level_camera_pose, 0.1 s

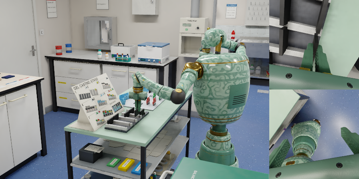R 598 504 2465, 0 100 0, 86 0 50, 110. L 22 659 1823, 0 100 0, 91 0 -41, 7. Base. Camera 741, 0 28 96, 100 0 0
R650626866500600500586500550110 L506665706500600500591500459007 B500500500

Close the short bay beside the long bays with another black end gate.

L506665706500600500591500459000
